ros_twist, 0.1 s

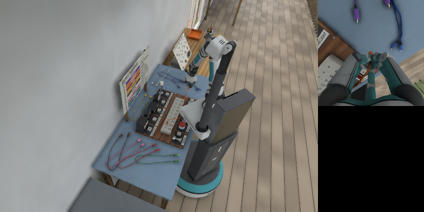R 466 -118 905, 6 -5 -100, -83 -55 -2, 1, tips 0 -7 144, 7 -1 144, 4 7 145, -5 9 145, -9 -5 146. Base. Camera -569 867 2196, 55 -35 -76, -49 -87 4

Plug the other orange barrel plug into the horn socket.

twist: {linear: {x: 0.000, y: -0.002, z: 0.011}, angular: {x: 0.00, y: 0.00, z: 0.00}}
gripper: {position: 0.019}
thumb: {thumb_x: 0.000, thumb_y: 0.000, thumb_z: 0.000}
index: {index_x: 0.000, index_y: 0.000, index_z: 0.000}
middle: {middle_x: 0.000, middle_y: 0.000, middle_z: 0.000}
ring: {ring_x: 0.000, ring_y: 0.000, ring_z: 0.000}
little: {little_x: 0.000, little_y: 0.000, little_z: 0.000}
cmd_vel: {linear: {x: 0.000, y: 0.000}, angular: {z: 0.00}}
